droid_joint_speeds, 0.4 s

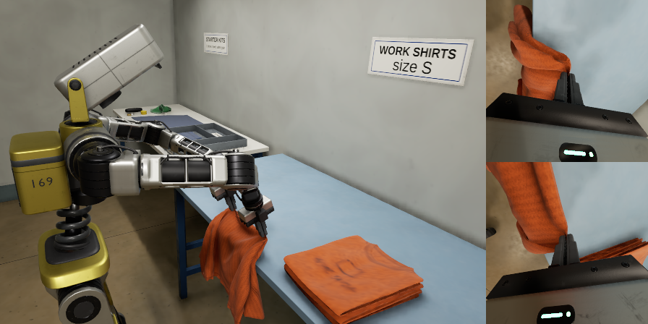R joints 88 20 -119 78 -106 52 -22, 555 -102 79, 33 1 -94, 94 2 33, 2. L joints 73 26 -95 80 60 -66 -27, 551 113 80, 33 0 -95, 95 2 33, 3. Torso joints 481. Base. Camera -42 -989 724, 47 81 -34, 87 -49 2

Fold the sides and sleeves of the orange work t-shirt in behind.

[-0.02, -0.04, 0.04, -0.15, 0.11, 0.01, -0.15, 1.00, 0.01, -0.05, 0.02, -0.12, 0.04, 0.01, -0.08, 1.00, 0.000, 0.000, 0.000, 0.000]
